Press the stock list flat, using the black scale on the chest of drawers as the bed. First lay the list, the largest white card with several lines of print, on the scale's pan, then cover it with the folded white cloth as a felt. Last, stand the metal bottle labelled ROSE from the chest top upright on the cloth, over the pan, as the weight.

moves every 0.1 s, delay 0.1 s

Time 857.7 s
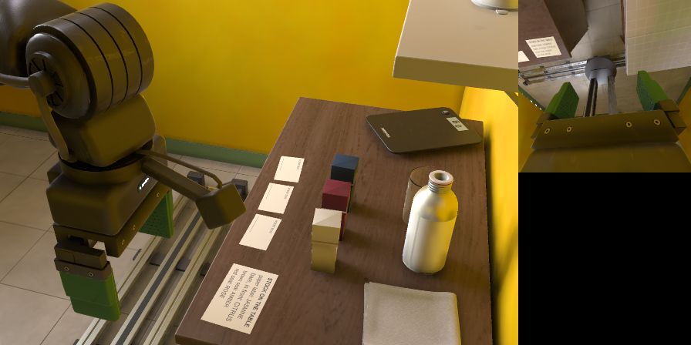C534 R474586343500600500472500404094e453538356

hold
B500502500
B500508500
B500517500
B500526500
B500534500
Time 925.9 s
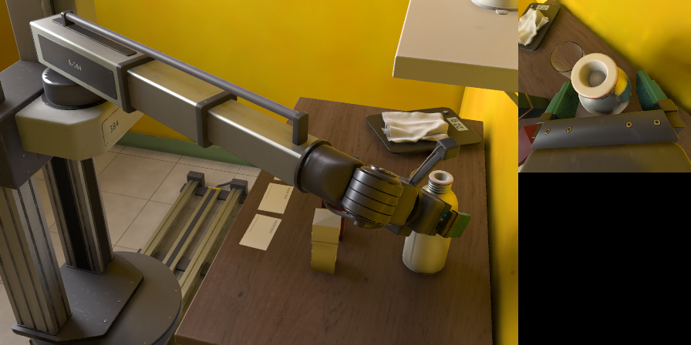C534 R573640433567553552562500421091e522614425

hold
R500500500500500500460
R500500500500500500460
R500500500500500500460
hold
R500500500500500500460
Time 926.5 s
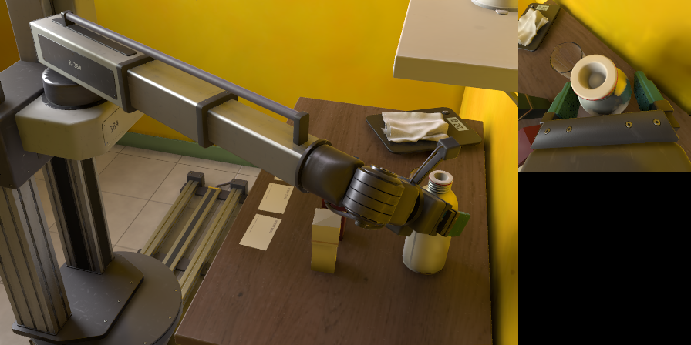C534 R573640433567553552562500421076e522614425

R500500500500500500460
R500500500500500500460
R500500500500500500490
R500500500500500500490
R500500500500500500490
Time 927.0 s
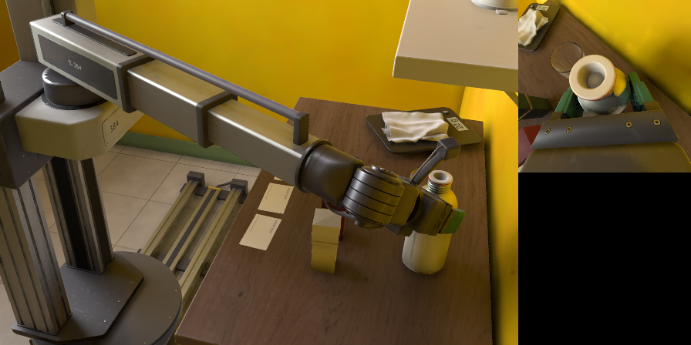C534 R573640433567553552562500421069e522614425

hold
hold
hold
hold
R500498500
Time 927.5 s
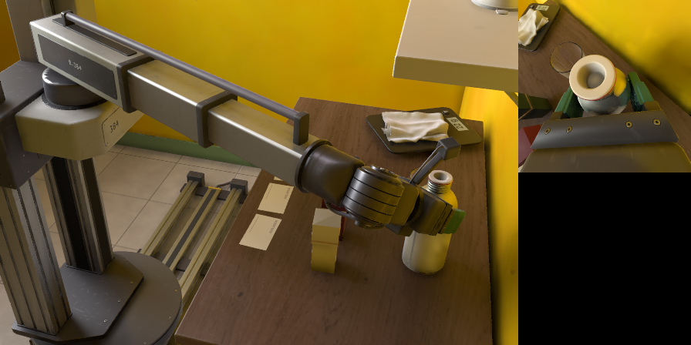C534 R573640433567553552562500421069e522614425

R500493500e500493500
R499486500e500487500
R499479500e499481500
R499473500e498478499
R500468500e498477498
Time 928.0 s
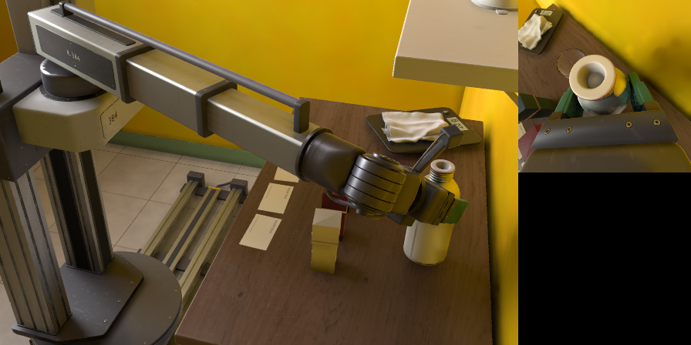C534 R573632433567553552562500421069e522607425

R500471500e499477499
R499473500e499478499
R499473500e499477500
R499472500e499478499
R500473500e500478499
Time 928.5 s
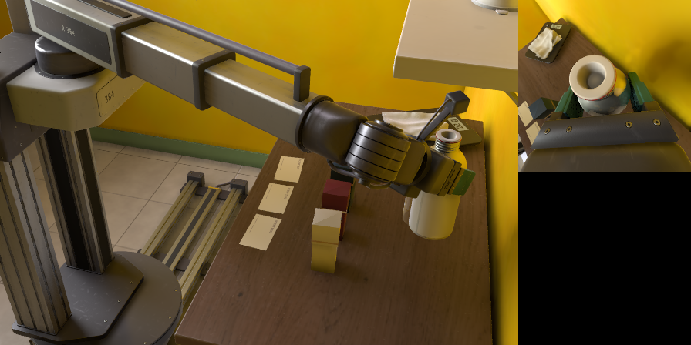C534 R573619433568551553562500421069e522594424

R500473500e500478500
R500473500e500478500
R500474500e500478500
R500479500e501478501
R499485500e501483501
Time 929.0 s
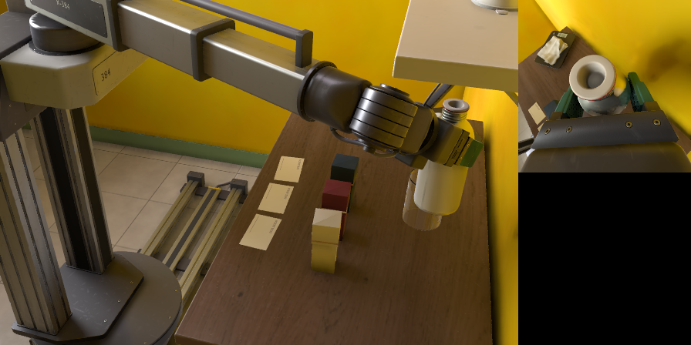C534 R573607433567552553562500421069e522582424

Re500493500
hold
hold
hold
R500499501
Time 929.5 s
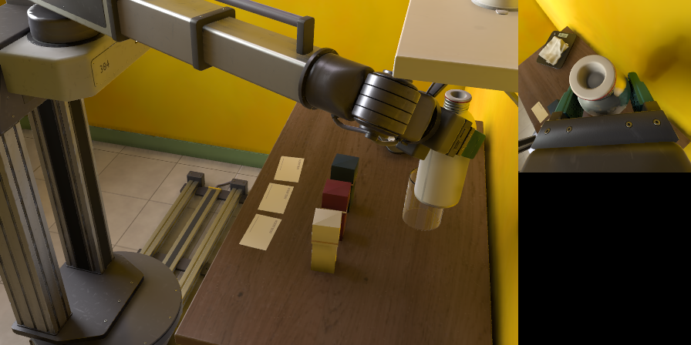C534 R573606433567553552562500421069e522580425

R502499508500502500500
R503499517500503500500
R505499530500505500500
R508499539500507499500
R508499543500509500500
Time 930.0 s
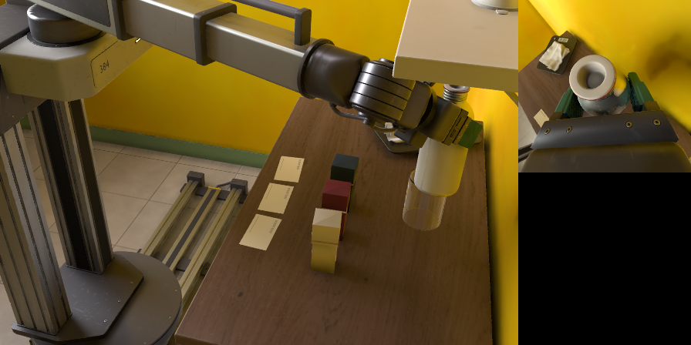C534 R575605444571553547556500417069e522580438

R508500544500509500500
R508500544500508500500
R508499544500508500500
R507499544500508500500
R507499544500508500500
